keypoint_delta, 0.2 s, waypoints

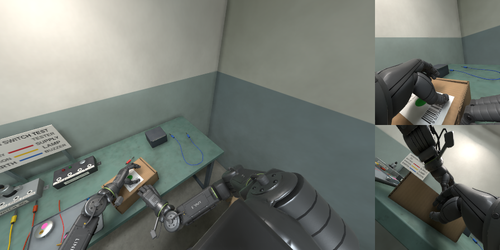R -216 638 245, -63 64 44, -49 -77 41, 14, tips 13 26 105, 18 53 105, 3 52 105, -10 53 102, -23 55 92. L -244 580 324, 54 68 50, 15 50 -85, 48, tips 13 -9 104, 17 -69 106, 3 -69 105, -11 -70 102, -23 -71 92. Base. Camera 1504, 0 64 77, 100 0 0

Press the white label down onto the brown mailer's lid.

R500500500502504499497497502t500501500m500501501r500500500l500500500 L508493493501501496500496504t499503500i500500500m500500500r500500500l500500500 B500500500
